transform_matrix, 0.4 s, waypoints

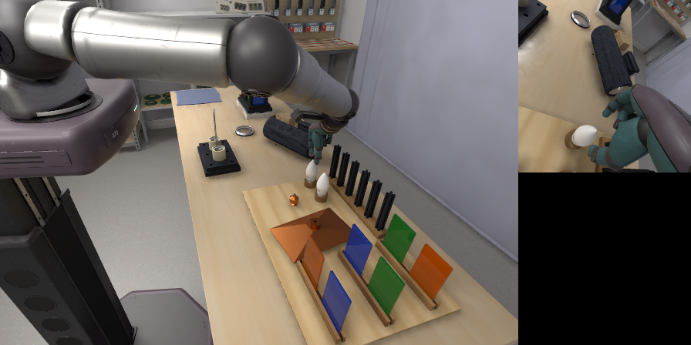R 599 256 127, 0 0 -100, 0 100 0, 30, tips 15 16 124, 15 78 125, 6 44 74, -10 40 66, -21 39 60. Base. Camera 367 -487 578, 7 82 -56, 100 -8 1
matrix: -1.000 -0.003 0.000 0.599 -0.003 1.000 0.004 0.256 0.000 0.004 -1.000 0.127; gripper: 0.030; thumb: 0.015 0.016 0.124; index: 0.015 0.078 0.125; middle: 0.006 0.044 0.074; ring: -0.010 0.040 0.066; little: -0.021 0.039 0.060
base: 0.000 0.000 0.000

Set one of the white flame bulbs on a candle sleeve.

matrix: -1.000 -0.003 0.000 0.599 -0.003 1.000 -0.006 0.257 0.000 -0.006 -1.000 0.077; thumb: 0.015 0.015 0.124; middle: 0.006 0.044 0.075
